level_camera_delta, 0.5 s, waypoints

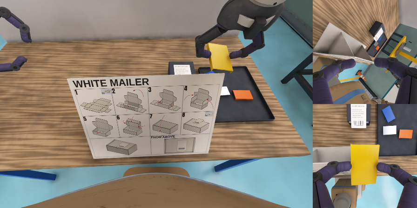R 153 223 277, 0 97 26, 100 1 -3, 43, tips 0 -32 130, 0 28 131. L -294 206 276, 67 69 27, 43 -66 62, 32, tips 0 25 130, 0 -24 130. Base. Head 0 57. Camera 536, 0 84 54, 100 0 0

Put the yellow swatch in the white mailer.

R500499499500500500485t500504499i500493498 L500500499500500500501t500501500i500500500 B509614583
